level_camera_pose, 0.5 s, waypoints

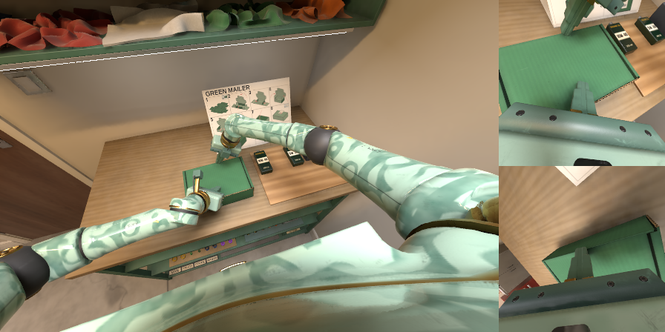R -132 560 443, -44 90 -2, 90 44 4, 0. L -121 562 304, 23 69 69, 95 -1 -32, 0. Base. Camera 1514, 0 80 59, 100 0 0
R467640361456590498590544504000 L470640326523569569595499468000 B500500500

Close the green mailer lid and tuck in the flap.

R470631361460591500591540508025 L469634325521573565596496474034
